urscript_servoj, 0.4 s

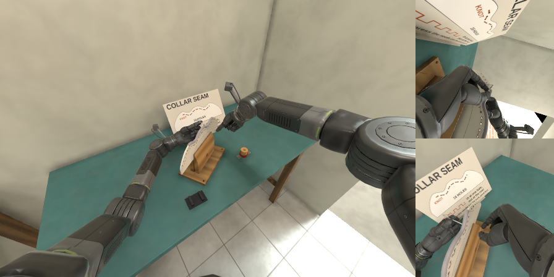R joints 102 4 -106 56 96 -44 84, 650 111 180, -12 65 -75, 93 -19 -32, 1, tips 15 36 124, 16 59 126, 7 44 74, -10 40 66, -21 39 59. L joints 42 17 -2 53 118 -57 46, 672 212 181, 19 -75 63, -84 21 50, 0, tips 15 -40 124, 16 -54 125, 7 -44 70, -10 -41 63, -22 -40 56. Torso joints 240. Base. Head 14 35. Camera 124 23 577, 73 20 -65, 25 -97 -2
servoj([1.7843, 0.0689, -1.8451, 0.9834, 1.6806, -0.7659, 1.4730]) # right
rq_move(253) # right
set_thumb([0.015, 0.036, 0.124]) # right
set_index([0.016, 0.059, 0.126]) # right
set_middle([0.007, 0.044, 0.074]) # right
set_ring([-0.010, 0.040, 0.066]) # right
set_little([-0.021, 0.039, 0.059]) # right
servoj([0.7336, 0.3004, -0.0349, 0.9269, 2.0671, -1.0014, 0.8049]) # left
rq_move(255) # left
set_thumb([0.015, -0.040, 0.124]) # left
set_index([0.016, -0.054, 0.125]) # left
set_middle([0.007, -0.044, 0.070]) # left
set_ring([-0.010, -0.041, 0.063]) # left
set_little([-0.022, -0.040, 0.056]) # left
set_torso([0.240])
set_base([0.000, 0.000, 0.0000])
set_head([0.2490, 0.6181])

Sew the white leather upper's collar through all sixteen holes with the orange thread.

servoj([1.7842, 0.0682, -1.8450, 0.9826, 1.6807, -0.7661, 1.4727]) # right
set_index([0.015, 0.059, 0.126]) # right
set_middle([0.007, 0.044, 0.073]) # right
servoj([0.7495, 0.3212, -0.0612, 0.9148, 2.0417, -1.0351, 0.7919]) # left
set_thumb([0.015, -0.042, 0.123]) # left
set_index([0.017, -0.051, 0.125]) # left
set_middle([0.007, -0.044, 0.071]) # left
set_little([-0.021, -0.040, 0.057]) # left
set_base([0.000, 0.000, 0.0001])
